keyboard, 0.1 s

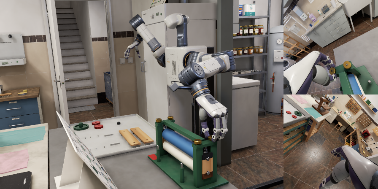R -82 121 2204, 0 100 0, -93 0 -36, 96, tips 15 -12 123, 21 106 124, 4 106 125, -13 107 122, -28 104 102. L 215 320 797, 0 100 0, -55 0 83, 20, tips 15 -29 125, 24 -63 126, 6 -64 126, -10 -40 65, -21 -39 59. Base. Camera 501, -1 20 98, 100 6 0

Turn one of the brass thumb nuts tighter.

L> x17 thumb 1 -13 -5 index -2 7 -3 middle 0 6 -3 ring 0 -1 -2 little 0 0 -1
